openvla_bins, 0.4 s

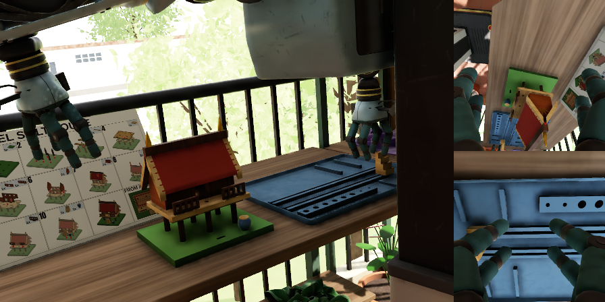R 365 2 1121, 10 97 23, -84 20 -49, 44, tips 19 -30 131, 19 30 131, -19 30 131, -19 -30 131. L -272 1 738, 25 89 37, -73 -8 68, 112, tips 19 66 131, 19 -66 131, -19 -66 131, -19 66 131. Base. Camera 398, -11 -97 -23

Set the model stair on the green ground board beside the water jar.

164 121 164 128 128 128 100 128 128 128 128 128 128 128 128 128 128 128 128 128 128 128 128 128 128 254 128 128 128 128 128 128 128 128 128 128 128 128 128 128 128
